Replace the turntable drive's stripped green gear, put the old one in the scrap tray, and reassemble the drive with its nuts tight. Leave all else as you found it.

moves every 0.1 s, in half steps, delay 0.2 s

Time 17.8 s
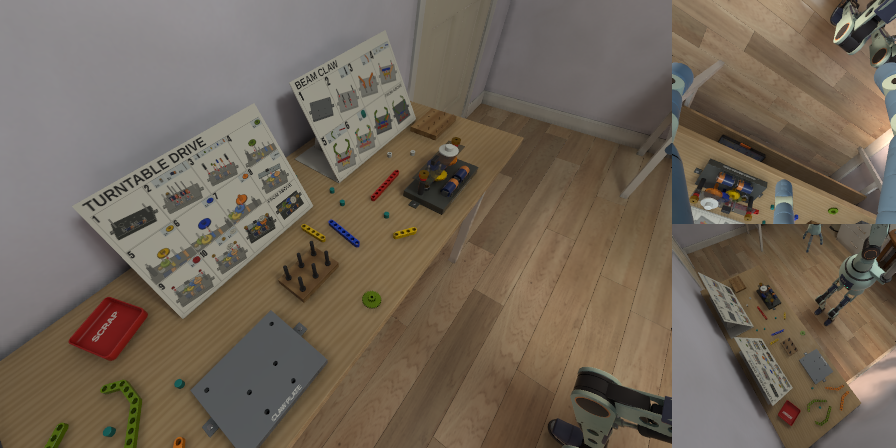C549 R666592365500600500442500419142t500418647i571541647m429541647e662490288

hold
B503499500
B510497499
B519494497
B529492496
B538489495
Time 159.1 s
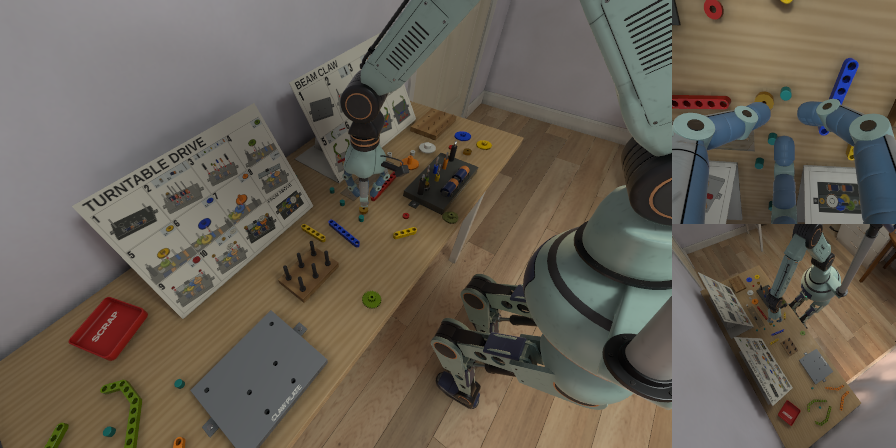C549 R510639388501600500406501467026t500479646i518510646m482511647e561509368

R500526500500510502500
R500512500
hold
hold
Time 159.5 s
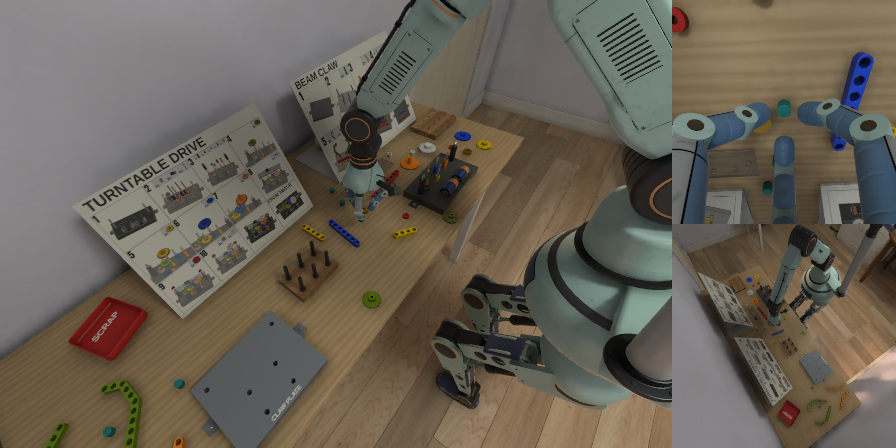C549 R510645388500600501403500475026t500479646i518510646m482511647e558513369

R499500502
R495504505
R496512507
R495520505
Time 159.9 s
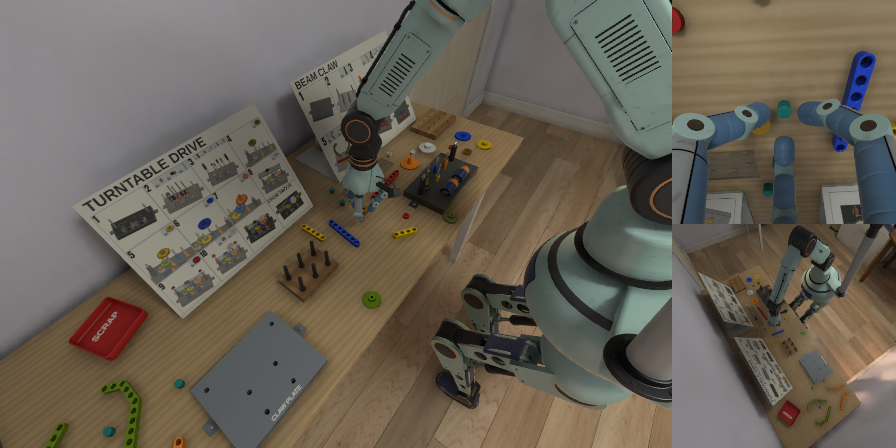C549 R509646389500600501403500474026t500479646i518510646m482511647e558513369

R497528503
R500532500
R500524500
R500514500
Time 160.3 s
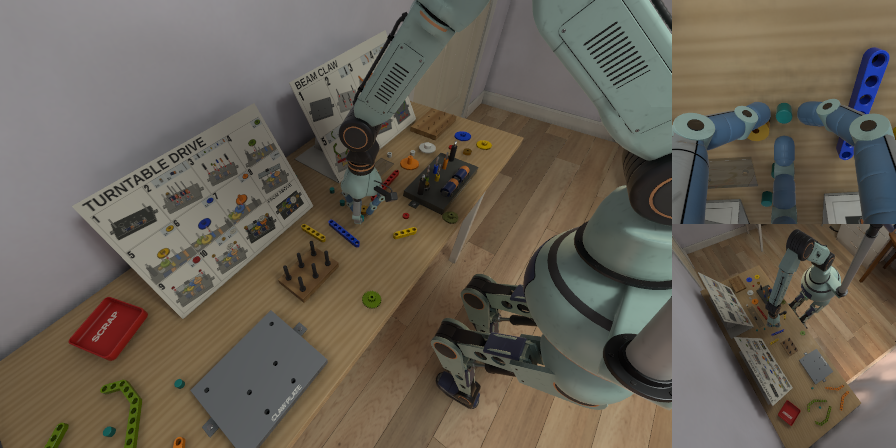C549 R508651389500600501403500474026t500479646i518510646m482511647e555517371

R500506500
hold
hold
Rt500505500i496498500m504497500
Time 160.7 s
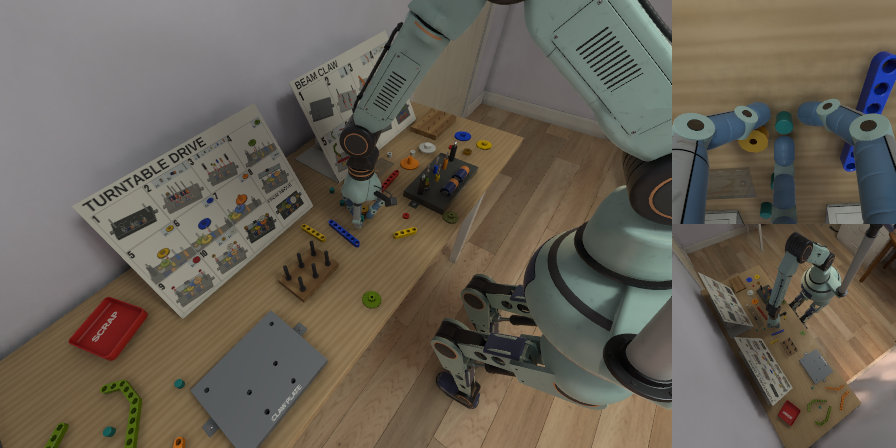C549 R508653389500600501403500474026t500479646i518510646m482511647e554518371

hold
Rt500505500i496498500m505497500
Rt500505500i496498500m505497500
Rt500505500i496498500m505497500
Rt500505500i496498500m505497500
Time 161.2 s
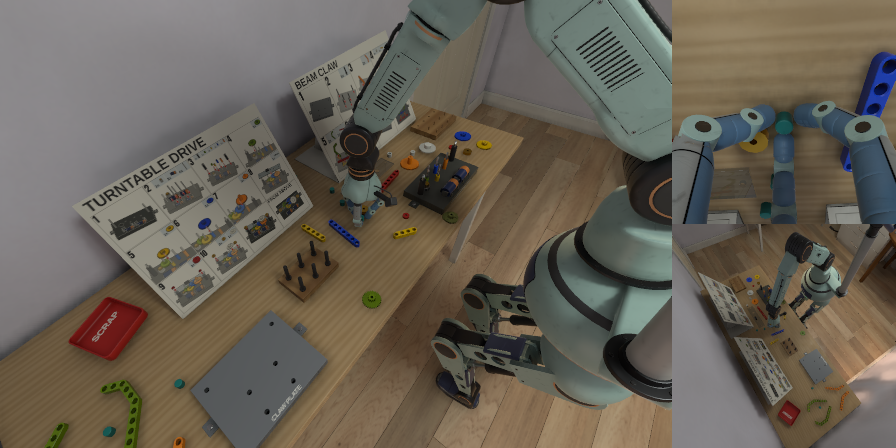C549 R508653389500600501403500474016t500484646i515508646m486508647e554518371

Rt500501500i499499500m502499499
Rt500504498i494497497m506496496
Rt500507496i490494494m510494493
Rt500508495i488493493m512493493
